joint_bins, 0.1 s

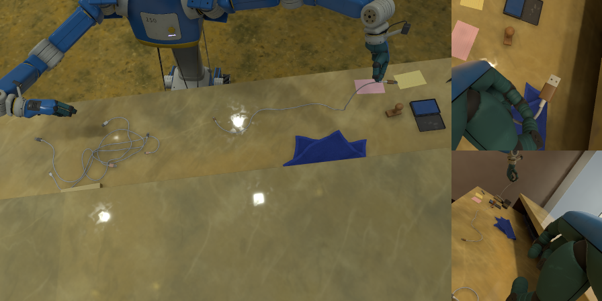R joints 66 50 -18 57 121 -101 -54, 609 -221 297, -14 45 -88, 7 89 45, 17, tips 17 24 107, 17 70 108, 6 43 74. L joints 63 106 -54 43 103 -77 112, 456 814 345, 87 -7 -49, 39 -52 76, 0, tips 18 -36 106, 20 -49 107, 7 -45 63. Torso joints 526. Base. Camera 1065 407 1226, -36 -7 -93, -9 100 -5

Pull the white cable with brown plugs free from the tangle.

128 128 128 128 128 128 128 45 128 128 128 128 128 128 128 128 128 129 123 129 126 126 129 116 2 128 128 128 128 128 128 128 128 128 128 128 128 128
